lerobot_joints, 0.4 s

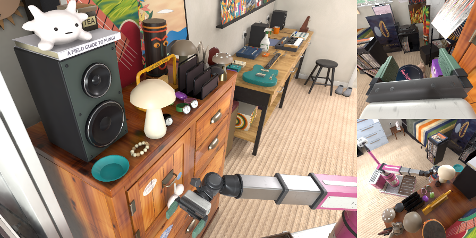R joints 7 102 133 144 75 -50 104, 873 18 1070, 76 65 -7, 65 -75 8, 94. Camera 984 473 1792, -18 -81 -56, -98 22 0
{"j1.pos": 7.2, "j2.pos": 101.6, "j3.pos": 133.5, "j4.pos": 143.9, "j5.pos": 74.6, "j6.pos": -49.9, "j7.pos": 104.1, "grip.pos": 100}

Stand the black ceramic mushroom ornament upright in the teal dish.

{"j1.pos": 9.1, "j2.pos": 103.1, "j3.pos": 123.4, "j4.pos": 133.7, "j5.pos": 72.8, "j6.pos": -51.4, "j7.pos": 105.0, "grip.pos": 100}
